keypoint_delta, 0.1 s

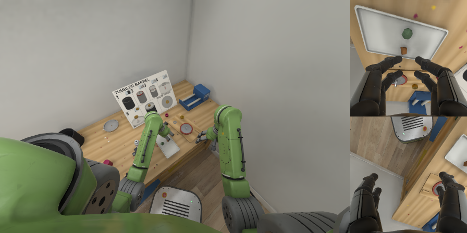R 194 599 260, 0 100 0, -92 0 39, 126, tips 18 -74 147, 18 74 147, -18 74 147, -18 -74 147. L -55 697 373, 20 95 23, -74 -1 67, 26, tips 18 21 146, 18 -21 147, -18 -21 147, -18 21 146. Base. Camera 768, 0 80 60, 100 0 0

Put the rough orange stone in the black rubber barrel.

R500500500 L514505497506500498504498497i500500500m500500500r500501500 B500500500
